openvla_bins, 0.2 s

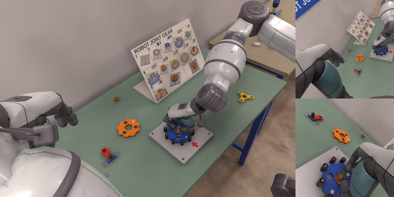R 136 135 972, 9 70 71, -87 -29 40, 15, tips 24 33 134, 26 81 136, 9 55 79. L -163 94 414, 9 71 70, 8 69 -72, 119, tips 21 14 152, 30 -130 154, 6 -130 154. Base. Camera 820, -9 -71 -70

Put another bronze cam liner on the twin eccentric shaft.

128 128 128 128 128 128 1 128 125 130 128 132 130 128 128 128 128 128 128 128 128 128 255 128 128 128 128 128 128 128 128 128 128 128 128
